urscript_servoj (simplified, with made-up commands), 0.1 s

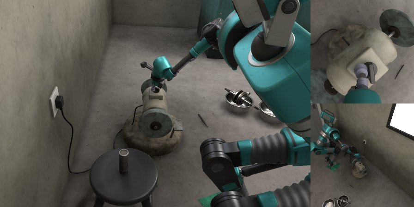R joints 40 73 -44 76 43 -33 -127, 369 -625 312, 18 -35 -92, -45 -86 24, 40. Torso joints 90. Camera 440 532 1062, -6 -81 -58, -100 3 7
servoj([0.7058, 1.2809, -0.7696, 1.3264, 0.7499, -0.5741, -2.2231])
rq_move(0)
set_torso([0.090])

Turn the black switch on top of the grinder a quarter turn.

servoj([0.7239, 1.2757, -0.7776, 1.2919, 0.7861, -0.5612, -2.2702])
